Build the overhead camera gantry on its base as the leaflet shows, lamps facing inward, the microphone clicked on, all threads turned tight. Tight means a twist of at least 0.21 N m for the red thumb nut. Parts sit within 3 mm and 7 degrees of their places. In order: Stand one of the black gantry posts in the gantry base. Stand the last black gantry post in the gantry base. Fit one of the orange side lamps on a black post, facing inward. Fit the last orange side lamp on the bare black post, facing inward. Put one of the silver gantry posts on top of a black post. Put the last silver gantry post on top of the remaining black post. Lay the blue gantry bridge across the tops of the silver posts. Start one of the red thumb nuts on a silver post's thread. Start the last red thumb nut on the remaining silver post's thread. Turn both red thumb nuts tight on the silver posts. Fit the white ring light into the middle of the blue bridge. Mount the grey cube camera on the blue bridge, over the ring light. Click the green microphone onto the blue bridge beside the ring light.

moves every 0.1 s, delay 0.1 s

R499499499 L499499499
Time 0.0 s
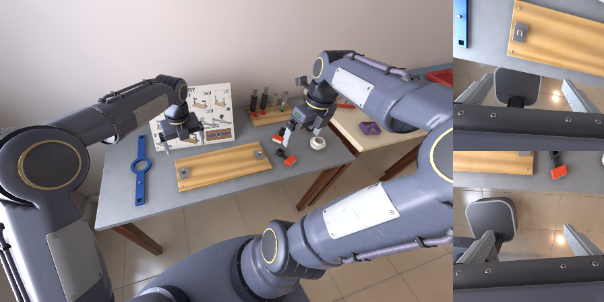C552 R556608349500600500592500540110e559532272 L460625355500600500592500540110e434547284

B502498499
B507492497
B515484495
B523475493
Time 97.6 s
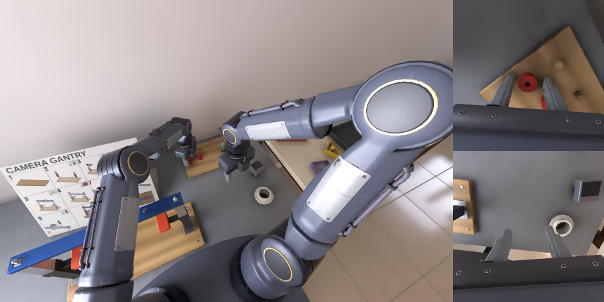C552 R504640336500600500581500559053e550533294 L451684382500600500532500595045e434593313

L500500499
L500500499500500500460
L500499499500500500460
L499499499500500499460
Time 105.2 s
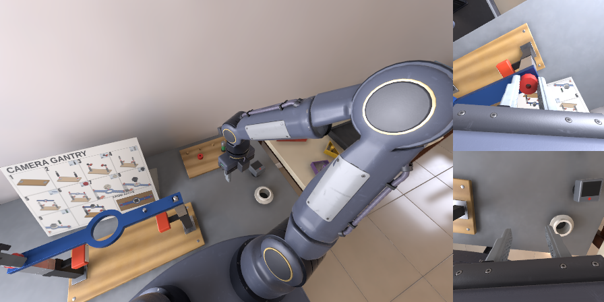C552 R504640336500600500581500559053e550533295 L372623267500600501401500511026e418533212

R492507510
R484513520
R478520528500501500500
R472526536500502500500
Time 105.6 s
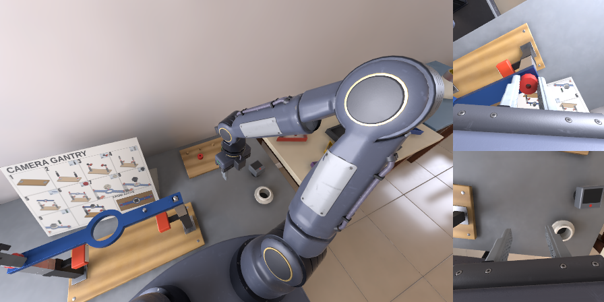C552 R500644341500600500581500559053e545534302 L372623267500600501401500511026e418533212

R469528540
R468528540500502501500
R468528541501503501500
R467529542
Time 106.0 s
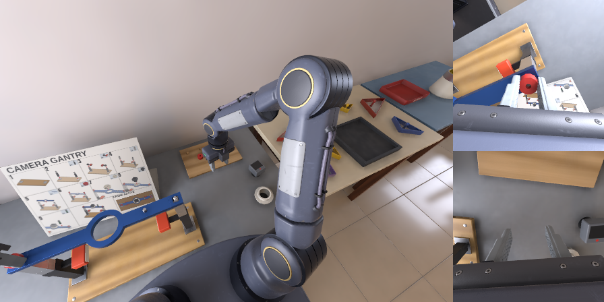C552 R487656357500600499582500557053e530543320 L372623267500600501401500511026e418533212

R468529541501502500500
R469528540500502500500
R470527539501502500500
R474522533501502501500
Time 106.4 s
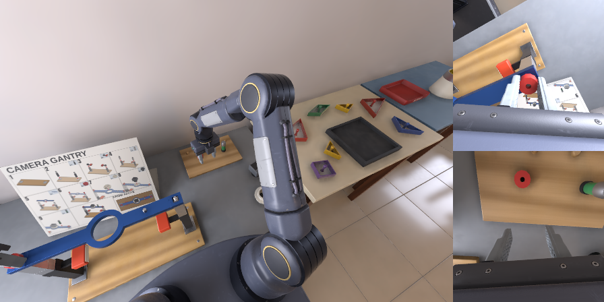C552 R473669376501600499584500554053e516559335 L372623267500600501401500511026e418533211

R479518527
R486512519
R491507511
hold
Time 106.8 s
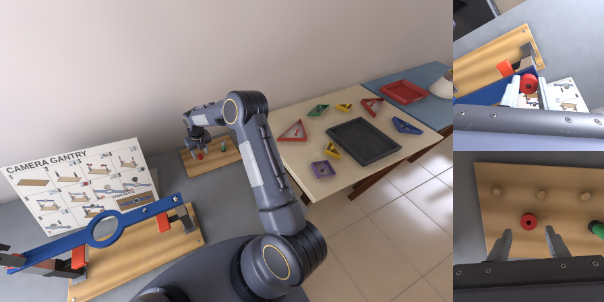C552 R464678388500600500585500553053e507573341 L372623267500600501401500511026e418533211

hold
hold
hold
R501505501500500500494
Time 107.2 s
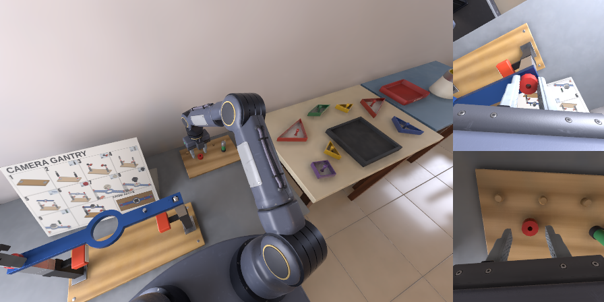C552 R463678389500600500585500553053e507574342 L372623267500600501401500511026e418533211

R501511501
R502514500
R502513500
hold
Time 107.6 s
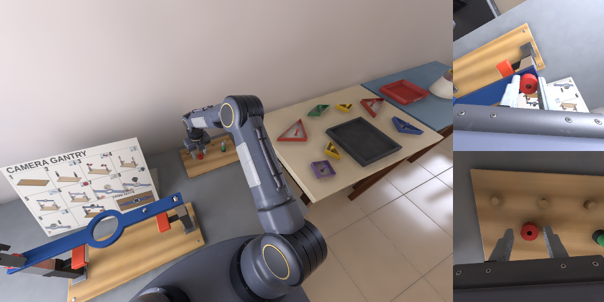C552 R463682389500600500585500553047e506577343 L372623267500600501401500511026e418533211

R500502500
hold
R500499499501500500460
R501499499501500500460
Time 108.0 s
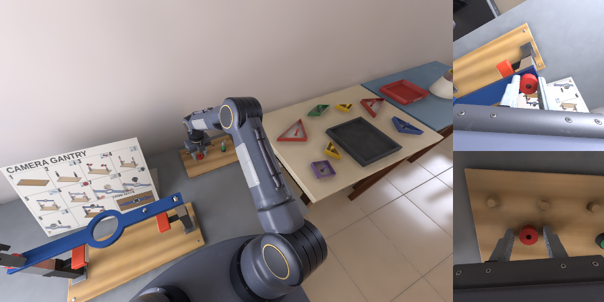C552 R463684390500600500585500553047e506578343 L372623267500600501401500511026e418533211

R501499499500500500468
hold
hold
hold
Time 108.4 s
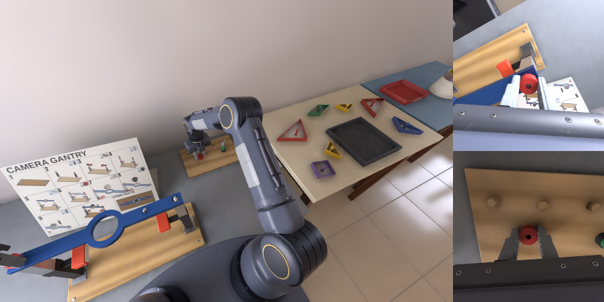C552 R463684389500600500585500553029e506578343 L372623267500600501401500511026e418533211

R500492499
R500484497500499500500
R500471490500495500500
R500461482500489500500
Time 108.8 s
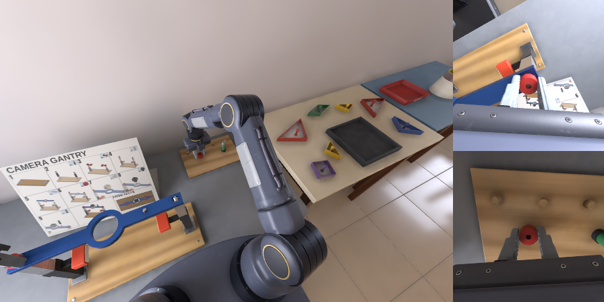C552 R463680388500600500584500554029e506576342 L372623267500600501401500511026e418533211

R499455474500479500500
R499456469500469499500
R499457466500463499500
R499460465499461500500
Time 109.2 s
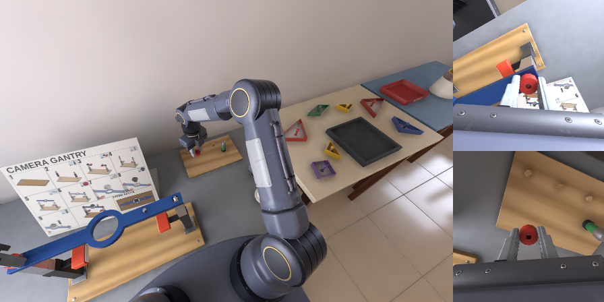C552 R463661377500600501560499580029e512561335 L372623267500600501401500511026e418533211

R499463464499460500500
R499465464500460500500
R499466463500460499500
R499467462499461499500
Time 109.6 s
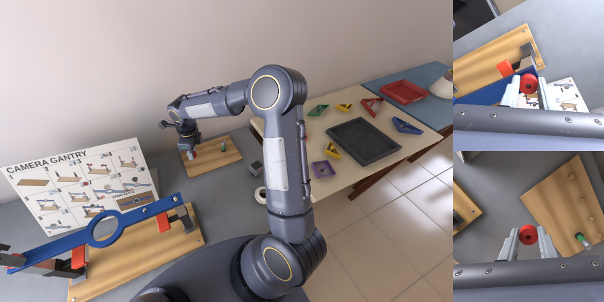C552 R462645362500600501503499600029e521550327 L372623267500600501401500511026e418533211

R499468462499461500500
R499469460500461500500
R499470458500460500500
R498473459499461500500e514492489
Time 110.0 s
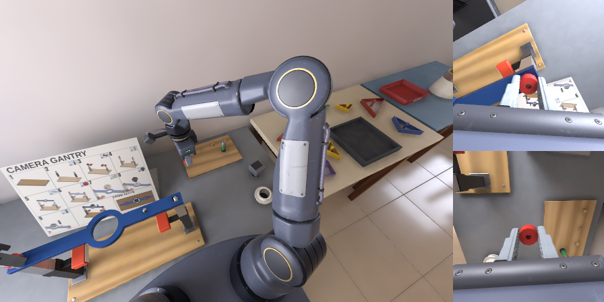C552 R461631345500600501447499584029e528543320 L372623267500600501401500511026e418533211

R498475458499461500500e512494490
R499476457500462499500e510493489
R498477452500464500500
R498480449500467500500
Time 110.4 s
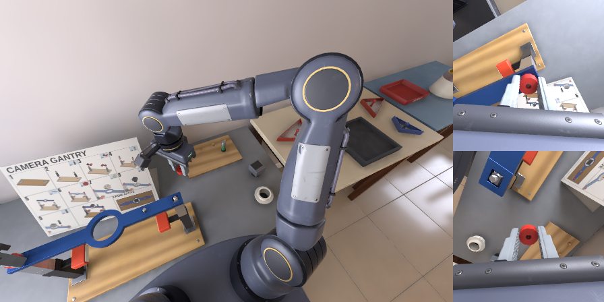C552 R460620326500600501409500540029e534540314 L372623267500600501401500511026e418533212

R499487454499477500500
R499493462499487500500
R499500474499494500500
R500504485500498500500
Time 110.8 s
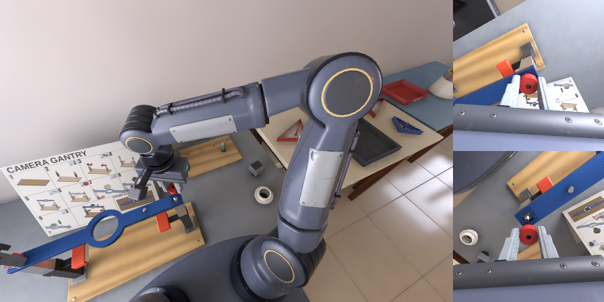C552 R459616308500600500401500511029e535537310 L372623267500600501401500511026e418533212

R501504494
hold
hold
hold
hold
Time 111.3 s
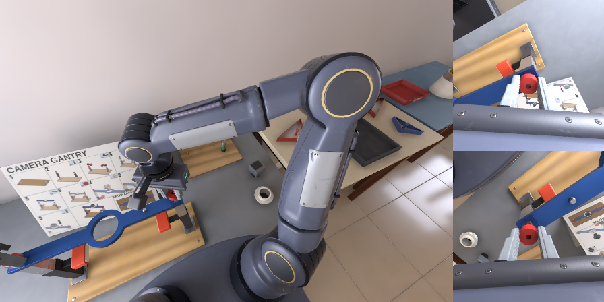C552 R459617306500600500401500511029e534537309 L372623267500600501401500511026e418533212

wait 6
R501501500
R501502500
R501504500
R501504500
R501504500
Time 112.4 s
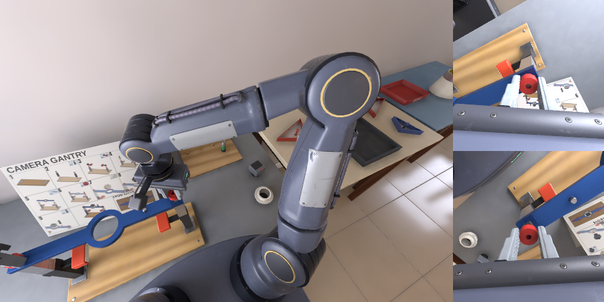C552 R459618306500600500401500511029e534537310 L372623267500600501401500511026e418533212

R501504499
R500504499
R500504499
R501504499
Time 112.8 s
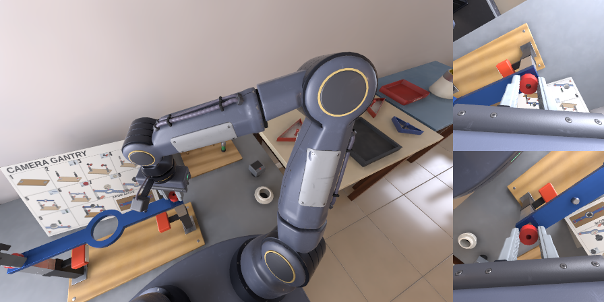C552 R459620306500600500401500511029e534537310 L372623267500600501401500511026e418533212

R501504499
R501504500
R501504500
R501503499
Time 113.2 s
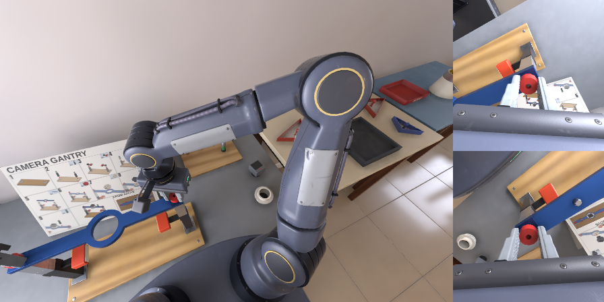C552 R459622306500600500401500510029e533538311 L372623267500600501401500511026e418533212

hold
hold
hold
R500501500500521500500 L501501500499524501500
R500501500500541500500 L501501499499547501500
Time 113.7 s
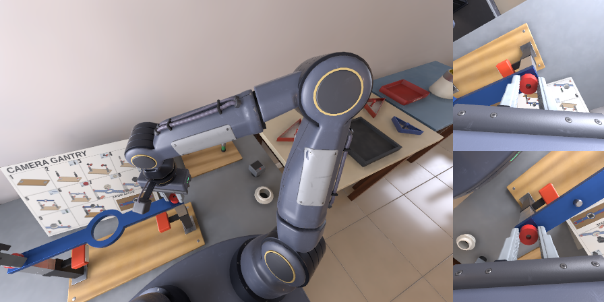C552 R459623306500600500401500511029e533538311 L372623267500600501401500511026e418533212

R500501500500549500500 L500501499500556500500
R501501500500550500500 L500501499500557500500
R501501500500551500500 L500501500499558501500
R501501500500551500500 L501501500500558501500
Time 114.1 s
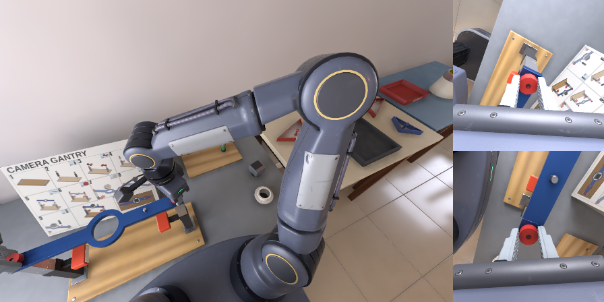C552 R459623306500600500428500569029e532536307 L372623267500600501435500576026e418533212

R501501500500550500500 L501501499500557501500
R501501500500549500500 L501501499500556501500
R501501500500550500500 L500501500500558501500
R501501500500550500500 L500501500499557501500
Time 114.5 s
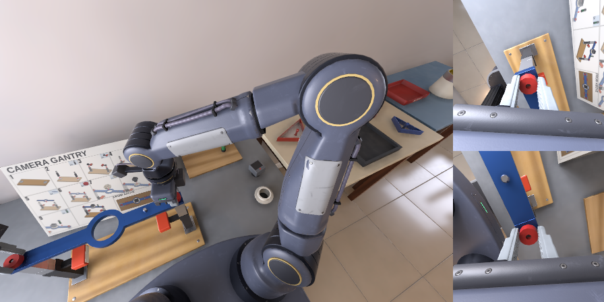C552 R459623307500600500495500600029e531534303 L372623268500600501514499599026e418534211

R501501500500550500500 L500501500499556501500
R502501500500550500500 L501501499500557501500
R502502500500549500500 L501501499500557500500
R502502500500549500500 L500501499500556500500
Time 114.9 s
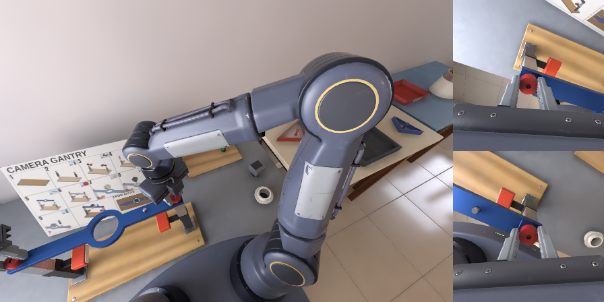C552 R459623307500600500564500577029e530533299 L372623268500600500584500555026e417534211

R502502500500550500500 L500501499500556501500
R502502500500551500500 L500501499500558501500
R503502500500551500500 L500501499500558500500
R503502499500550500500 L500501499500557500500
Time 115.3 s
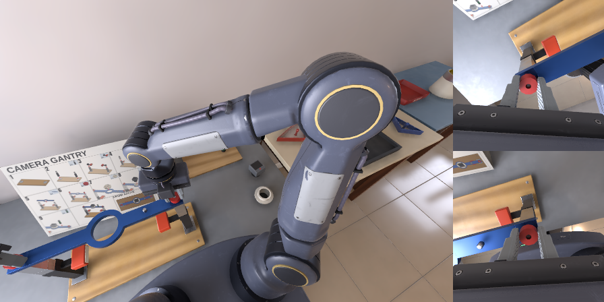C552 R459623307500600500599500514029e529532296 L372623268500600500597500474026e417534211

R503502499500550500500 L500501499500557501500
R502502499500550500500 L500501499500557501500
R502502499500550500500 L500501499500558501500
R502502499500550500500 L500501499500557501500
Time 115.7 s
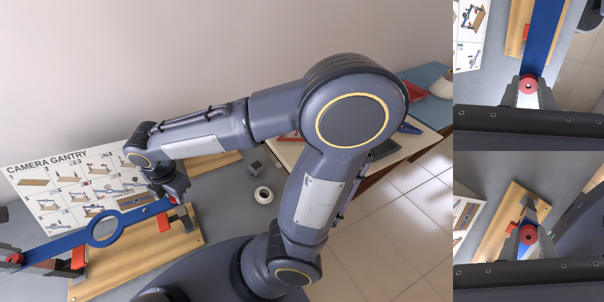C552 R459623307500600500582500443029e528531293 L372623268500600500545500411026e417534211

R502502499500550500500 L501501499500557501500
R502502499500547500510 L500501499500554500512
R502502499500530500500 L500501499500534500500
L500501499500512501500
